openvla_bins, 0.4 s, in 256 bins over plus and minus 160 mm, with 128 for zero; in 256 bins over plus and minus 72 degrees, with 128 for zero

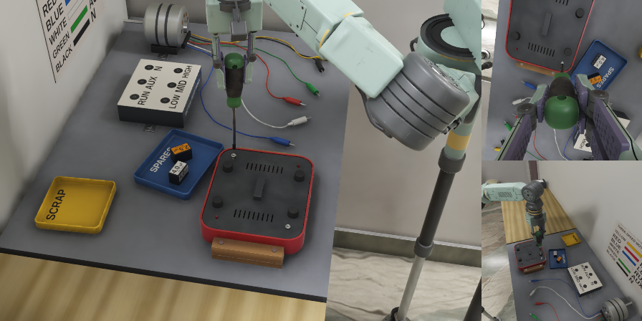R -11 -146 1100, 0 73 68, -99 7 -8, 31. Base. Camera 886, 0 -73 -68

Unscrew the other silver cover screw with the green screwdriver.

137 133 109 128 173 170 0 128 128 128
